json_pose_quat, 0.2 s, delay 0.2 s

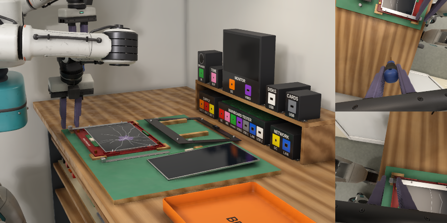R 268 130 45, -4 37 -93, 100 10 0, 30. L 339 357 224, 0 0 -100, -88 -47 0, 31. Base. Camera 112 -1463 489, 28 93 -25, 96 -29 -2
{"right": {"position": [0.268, 0.130, 0.045], "rotation": [0.143, -0.659, -0.727, -0.128], "gripper": 0.030}, "left": {"position": [0.339, 0.357, 0.224], "rotation": [0.001, 0.859, -0.513, -0.001], "gripper": 0.031}, "base": [0.000, 0.000, 0.000]}

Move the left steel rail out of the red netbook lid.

{"right": {"position": [0.268, 0.130, 0.040], "rotation": [0.142, -0.660, -0.727, -0.128], "gripper": 0.000}, "left": {"position": [0.340, 0.357, 0.224], "gripper": 0.000}}
